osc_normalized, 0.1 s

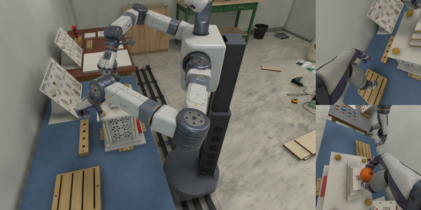R 474 140 367, 2 -1 -100, 20 98 0, 43, tips 15 19 124, 24 76 125, 6 77 125, -10 43 55, -22 42 50. L 499 381 328, 0 0 -100, -94 34 0, 67, tips 15 -6 124, 24 -88 126, 6 -88 125, -10 -40 66, -21 -39 60. Base. Camera 171 980 895, 7 -78 -63, -100 -8 -1

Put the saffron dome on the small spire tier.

[0.000, 0.000, 0.000, 0.000, 0.000, 0.000, 0.42, 0.000, 0.000, 0.000, 0.000, 0.000, 0.000, 0.000, 0.000, 0.000, 0.000, 0.000, 0.000, 0.000, 0.000, 0.000, 0.000, 0.000, 0.000, 0.000, 0.000, 0.000, -0.39, 0.000, 0.000, 0.000, 0.000, 0.000, 0.000, 0.000, 0.000, 0.000, 0.000, 0.000, 0.000, 0.000, 0.000, 0.000, 0.000, 0.000, 0.000]
